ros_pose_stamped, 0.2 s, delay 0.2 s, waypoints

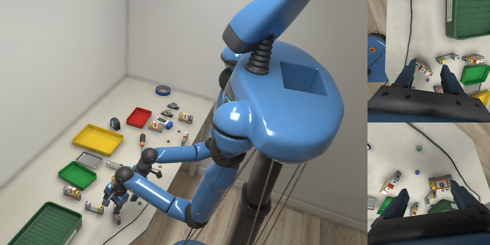R 437 -21 927, 30 15 -94, -47 88 -1, 94. L 491 111 960, 27 -4 -96, 85 -46 25, 57. Base. Camera 179 1002 2158, 5 -80 -60, -98 -15 12
right_pose: {position: {x: 0.4368, y: -0.0213, z: 0.9269}, orientation: {x: -0.238, y: 0.956, z: 0.038, w: 0.167}}
right_gripper: {position: 0.0940}
left_pose: {position: {x: 0.4909, y: 0.1115, z: 0.9602}, orientation: {x: 0.848, y: 0.512, z: 0.104, w: 0.087}}
left_gripper: {position: 0.0569}
base: {forward: 0.0000, left: 0.0000, turn_left: 0.000}

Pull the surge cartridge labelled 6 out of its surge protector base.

right_pose: {position: {x: 0.4393, y: -0.0185, z: 0.9253}, orientation: {x: -0.238, y: 0.953, z: 0.043, w: 0.182}}
left_pose: {position: {x: 0.4921, y: 0.1067, z: 0.9571}, orientation: {x: 0.863, y: 0.492, z: 0.082, w: 0.081}}
base: {forward: -0.0001, left: -0.0002, turn_left: 0.000}
